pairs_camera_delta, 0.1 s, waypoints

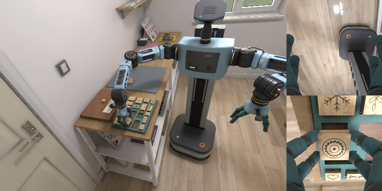R -111 163 955, 13 76 64, 33 -64 69, 41, tips 19 -28 131, 19 29 131, -19 29 131, -19 -28 131. L 497 127 688, 12 76 64, -88 -21 42, 112, tips 19 66 131, 19 -66 131, -19 -66 131, -19 66 131. Base. Camera 777, -12 -76 -64

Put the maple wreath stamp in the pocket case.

R: position x=+1 y=+2 z=+2 rotation rx=-0.4 ry=+0.1 rz=+0.3 grip=-15 thumb thumb_x=+0 thumb_y=+8 thumb_z=-2 index index_x=+0 index_y=-15 index_z=-4 middle middle_x=+0 middle_y=-15 middle_z=-4 ring ring_x=+0 ring_y=+14 ring_z=-4 | L: position x=-1 y=-1 z=+0 | base forward=+0 left=+0 turn_left=+0.1
